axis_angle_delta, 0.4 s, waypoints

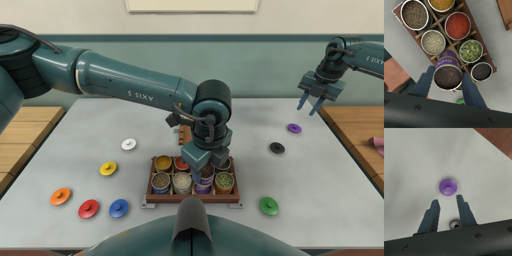R 587 -406 104, 0 0 -100, -70 -71 0, 32. L 336 -32 115, 0 1 -100, 71 -71 0, 49. Base. Head 0 46. Camera 110 0 500, 70 0 -72, 0 -100 0

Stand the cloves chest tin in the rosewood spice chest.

right position: 0.0 0.0 0.0; rotation: -0.73 -0.66 -0.16 0.3
left position: 0.0 0.1 -3.8; rotation: -0.70 0.42 -0.58 0.6; gripper: 3.9
base: 0.0 0.0 0.0
